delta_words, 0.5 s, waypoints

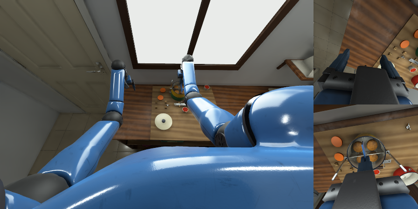R 216 704 624, 0 100 0, 100 0 2, 2. L -225 648 498, 0 100 0, 97 0 26, 94. Base. Camera 893, 0 87 49, 100 0 0

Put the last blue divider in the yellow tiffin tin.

R right 1 down 2 away 6 cw 2 close 2 L right 0 B500500500
